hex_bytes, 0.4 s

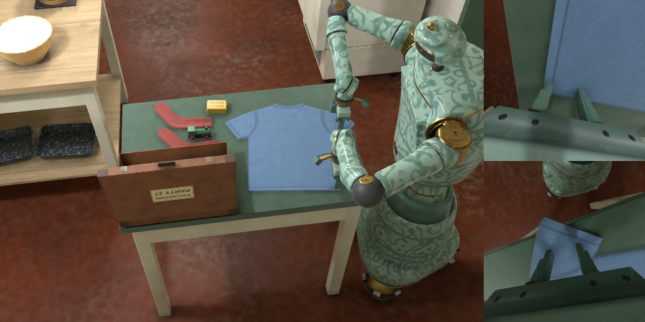R 354 1527 1457, 0 100 1, 0 1 -100, 43. L 311 1528 1180, 0 100 0, 1 0 100, 44. Base. Camera 1542, -1 77 64, 100 2 0

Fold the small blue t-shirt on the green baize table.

802803822800800800A7B7F880B807800800800A7B800800800
